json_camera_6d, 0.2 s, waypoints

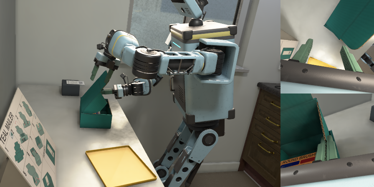R -222 -6 1593, -99 10 -12, -15 -28 95, 1. L -193 -68 1327, -42 86 29, 76 16 63, 66. Base. Camera 636, 13 -94 -31
{"right": {"position": [-0.222, -0.006, 1.593], "rotation": [-0.057, -0.954, -0.293, -0.147, -0.282, 0.948], "gripper": 0.001}, "left": {"position": [-0.193, -0.068, 1.327], "rotation": [-0.491, -0.484, 0.724, 0.764, 0.161, 0.625], "gripper": 0.066}, "base": [0.000, 0.000, 0.000]}

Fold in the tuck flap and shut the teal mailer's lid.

{"right": {"position": [-0.222, -0.006, 1.593], "rotation": [-0.051, -0.957, -0.287, -0.149, -0.276, 0.949], "gripper": 0.000}, "left": {"position": [-0.199, -0.076, 1.346], "rotation": [-0.419, -0.446, 0.791, 0.818, 0.193, 0.542], "gripper": 0.066}, "base": [0.000, 0.000, 0.000]}
